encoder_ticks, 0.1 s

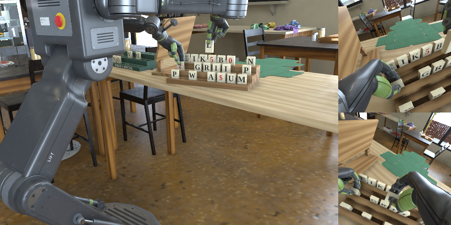R joints 84 42 -81 85 -103 54 -136, 612 -136 969, -5 35 -94, 99 14 0, 7, tips 14 34 124, 23 56 125, 5 56 126, -10 43 56, -22 42 51. L joints 74 25 -86 89 42 -61 88, 591 16 869, 5 -33 -94, -99 -14 0, 8, tips 15 -34 125, 24 -56 126, 6 -57 125, -10 -40 65, -21 -39 59. Torso joints 390. Base. Camera -624 -913 1127, 73 61 -32, 63 -78 -4
3009,2522,1124,3016,877,2659,502,7,14,34,124,23,56,125,5,56,126,-10,43,56,-22,42,51,2893,2330,1072,3056,2525,1351,3049,8,15,-34,125,24,-56,126,6,-57,125,-10,-40,65,-21,-39,59,390,0,0,2048

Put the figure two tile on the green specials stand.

3009,2522,1124,3017,877,2659,502,0,15,51,118,22,48,122,5,48,122,-10,44,55,-21,42,51,2906,2332,1081,3065,2539,1336,3042,0,17,-53,117,22,-48,123,5,-48,121,-10,-40,62,-20,-40,56,390,0,0,2048
